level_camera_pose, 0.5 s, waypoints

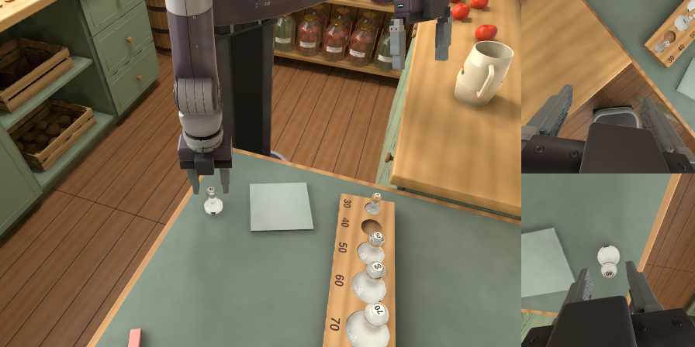R -100 581 516, 0 100 1, -100 0 -3, 49. L 331 410 714, 14 91 -40, -94 0 -33, 94. Camera 657, 0 73 69, 100 0 0
R475645379500600501400500497049 L583602429514591460406500467094

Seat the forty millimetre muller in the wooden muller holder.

R475654379500600500400500498049 L583602428
